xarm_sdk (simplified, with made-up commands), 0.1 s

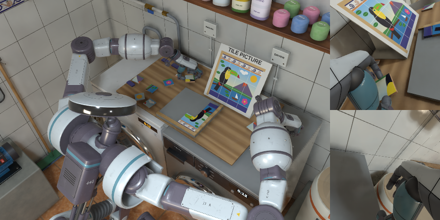R 703 -502 149, 1 -1 -100, 76 -65 1, 37, tips 23 18 142, 23 97 143, 9 54 93. L 825 147 45, 1 -1 -100, -68 74 -1, 30, tips 25 -25 133, 24 -94 136, 9 -56 79. Base. Camera -248 -791 1314, 46 51 -73, 68 -73 -8
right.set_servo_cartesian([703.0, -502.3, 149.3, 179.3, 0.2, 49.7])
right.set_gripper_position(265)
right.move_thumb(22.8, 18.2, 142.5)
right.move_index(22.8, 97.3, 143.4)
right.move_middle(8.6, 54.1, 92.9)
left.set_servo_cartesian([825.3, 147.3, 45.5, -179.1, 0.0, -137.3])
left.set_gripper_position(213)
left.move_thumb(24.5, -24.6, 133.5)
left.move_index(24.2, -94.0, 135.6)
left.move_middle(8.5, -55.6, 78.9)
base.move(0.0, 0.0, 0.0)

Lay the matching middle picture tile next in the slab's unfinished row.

right.set_servo_cartesian([703.7, -502.3, 149.2, 179.3, 0.2, 49.7])
right.set_gripper_position(266)
right.move_thumb(23.1, 17.9, 142.5)
right.move_index(22.8, 97.2, 143.5)
right.move_middle(8.7, 54.2, 92.1)
left.set_servo_cartesian([800.8, 119.5, 60.9, -179.2, 0.0, -129.5])
left.set_gripper_position(107)
left.move_thumb(24.9, -31.7, 131.4)
left.move_index(25.4, -85.0, 133.4)
left.move_middle(8.5, -55.9, 78.6)
base.move(0.1, 0.0, 0.0)
